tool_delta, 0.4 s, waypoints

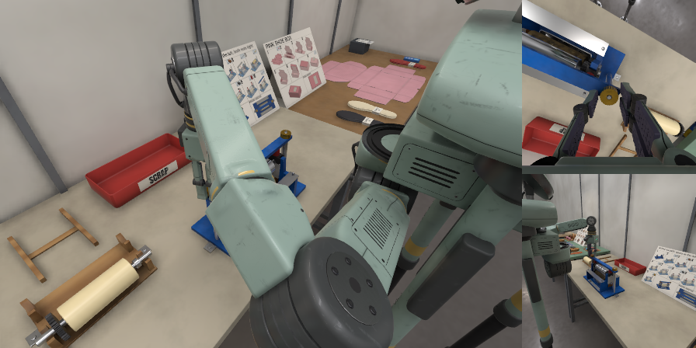R -93 393 424, 0 100 0, -20 0 -98, 36. Base. Camera 1385, 2 65 76, 100 -3 0

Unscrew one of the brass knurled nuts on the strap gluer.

R500500500500500561484 B500500500
